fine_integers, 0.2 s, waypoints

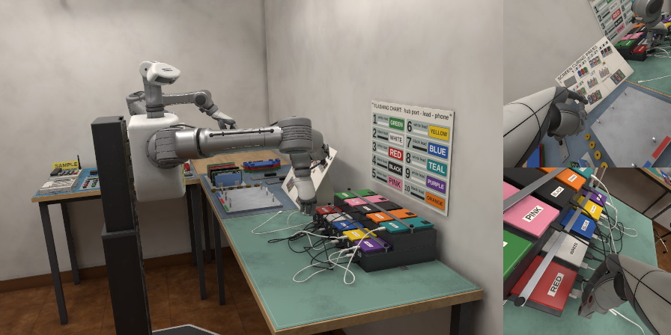R 586 -125 69, 12 39 -91, -16 -90 -41, 0, tips 19 44 122, 19 58 124, 7 49 68, -11 46 60. L 380 408 281, 0 0 -100, -97 24 0, 0, tips 27 -86 102, 31 -119 131, 6 -43 70, -10 -41 63. Base. Camera 36 -1549 633, 22 95 -24, 97 -24 -5
58633,-12508,6851,-27122,2536,-1211,0,1860,4407,12205,1933,5836,12398,713,4865,6773,-1070,4607,6025,37988,40845,28143,19389,-24682,-4,0,2729,-8572,10176,3143,-11872,13078,553,-4346,7038,-1050,-4088,6317,0,0,0

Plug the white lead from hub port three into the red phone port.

58706,-12505,6660,-27262,2464,-1238,17,1961,5360,11885,2100,4947,11930,710,4891,6852,-1074,4612,6108,37998,40829,28146,19398,-24693,-53,0,2730,-8524,10254,3145,-11861,13082,628,-4331,6904,-1047,-4091,6309,-113,74,2
